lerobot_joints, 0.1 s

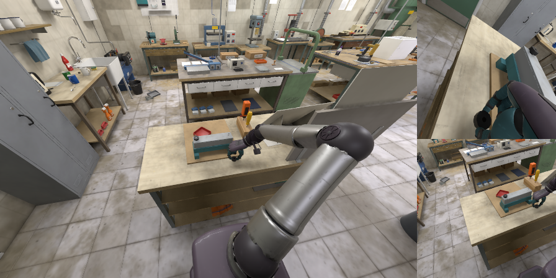R joints 60 47 45 96 7 51 -99, 498 -106 59, -1 0 -100, 33 95 0, 15, tips 14 25 124, 15 64 125, 6 45 63, -10 43 56, -22 42 51. Torso joints 678. Base. Camera 23 137 708, 71 -14 -69, -19 -98 0
{"j1.pos": 59.5, "j2.pos": 47.4, "j3.pos": 45.3, "j4.pos": 95.6, "j5.pos": 6.5, "j6.pos": 51.0, "j7.pos": -99.2, "grip.pos": 15, "thumb_x.pos": 13.8, "thumb_y.pos": 24.9, "thumb_z.pos": 124.4, "index_x.pos": 15.4, "index_y.pos": 64.2, "index_z.pos": 125.3, "middle_x.pos": 6.4, "middle_y.pos": 44.6, "middle_z.pos": 62.6, "ring_x.pos": -10.2, "ring_y.pos": 43.0, "ring_z.pos": 56.1, "little_x.pos": -22.1, "little_y.pos": 42.2, "little_z.pos": 50.6, "t1.pos": 678.4, "forward.pos": 0.0, "left.pos": 0.0, "turn_left.pos": 0.0}

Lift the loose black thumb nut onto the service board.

{"j1.pos": 59.9, "j2.pos": 49.1, "j3.pos": 44.3, "j4.pos": 98.3, "j5.pos": 6.9, "j6.pos": 45.2, "j7.pos": -99.2, "grip.pos": 0, "thumb_x.pos": 14.3, "thumb_y.pos": 37.7, "thumb_z.pos": 121.5, "index_x.pos": 17.3, "index_y.pos": 50.7, "index_z.pos": 120.6, "middle_x.pos": 6.3, "middle_y.pos": 44.2, "middle_z.pos": 63.4, "ring_x.pos": -10.4, "ring_y.pos": 43.2, "ring_z.pos": 56.1, "little_x.pos": -21.8, "little_y.pos": 42.3, "little_z.pos": 50.4, "t1.pos": 678.5, "forward.pos": 0.0, "left.pos": 0.0, "turn_left.pos": 0.0}
